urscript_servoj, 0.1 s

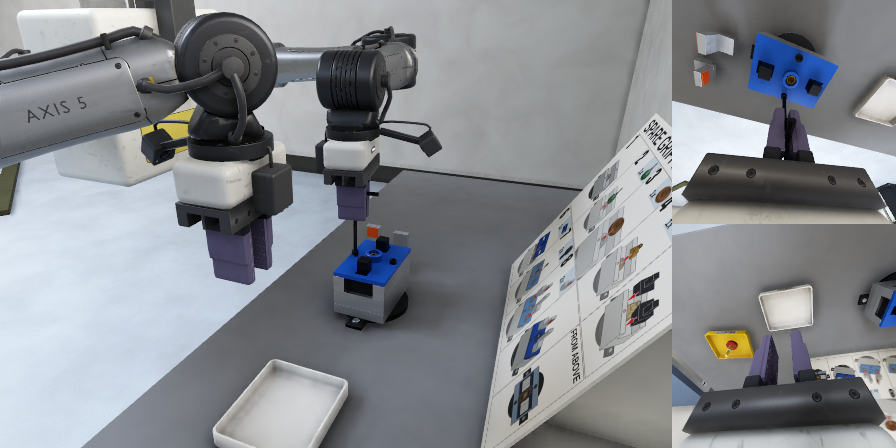R joints 89 67 -78 111 94 -101 44, 464 -367 186, 0 0 -100, -1 100 0, 19. L joints 93 0 -89 86 93 -91 -88, 472 -116 144, 1 0 -100, 12 -99 0, 5. Torso joints 283. Base. Camera 701 -684 390, -38 83 -40, 91 41 -2
servoj([1.5610, 1.1707, -1.3615, 1.9384, 1.6411, -1.7637, 0.7629]) # right
rq_move(202) # right
servoj([1.6243, 0.0049, -1.5618, 1.4966, 1.6153, -1.5867, -1.5316]) # left
rq_move(243) # left
set_torso([0.283])
set_base([0.000, 0.000, 0.0000])

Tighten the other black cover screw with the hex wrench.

servoj([1.5597, 1.1721, -1.3622, 1.9401, 1.6405, -1.7623, 0.7630]) # right
servoj([1.6088, 0.0079, -1.5478, 1.5010, 1.6015, -1.5989, -2.0262]) # left
rq_move(255) # left
